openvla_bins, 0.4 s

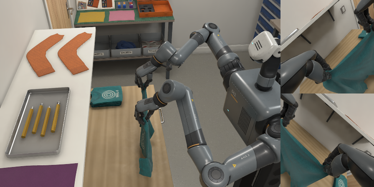R 15 -34 1417, -4 78 63, -99 7 -15, 0, tips 16 39 123, 24 51 125, 6 52 125, -13 47 121. L 19 109 1242, -4 77 64, 99 13 -10, 0, tips 16 -37 124, 24 -54 126, 6 -54 126, -13 -48 121. Base. Camera 1273, -2 -77 -64

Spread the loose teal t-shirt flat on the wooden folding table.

137 100 158 129 131 132 0 128 128 128 128 128 128 128 128 128 128 128 128 116 100 159 128 139 139 0 128 128 128 128 128 128 128 128 128 128 128 128 128 128 128
